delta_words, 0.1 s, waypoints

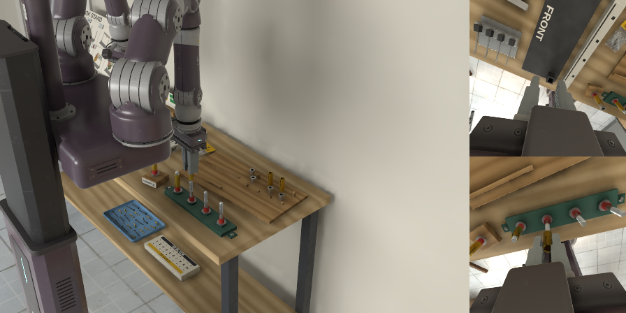R -122 866 1382, 0 100 -1, 60 -1 -80, 15. L -351 767 1735, 0 100 0, 83 0 -55, 27. Base. Camera 1749, 0 52 86, 100 0 0

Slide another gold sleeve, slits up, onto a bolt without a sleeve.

R down 25 cw 1 close 15 L right 0 B501500500
